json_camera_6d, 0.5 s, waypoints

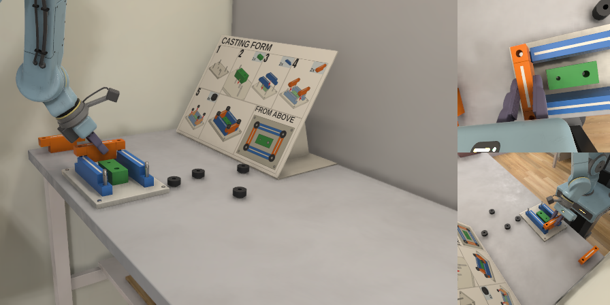R -283 -10 1040, 44 69 58, 58 27 -77, 20. Camera 390, 4 -95 -31
{"arm": {"position": [-0.283, -0.010, 1.040], "rotation": [0.683, -0.674, 0.281, 0.582, 0.270, -0.767], "gripper": 0.020}}

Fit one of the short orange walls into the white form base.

{"arm": {"position": [-0.282, -0.007, 1.040], "rotation": [0.683, -0.674, 0.280, 0.582, 0.270, -0.767], "gripper": 0.001}}
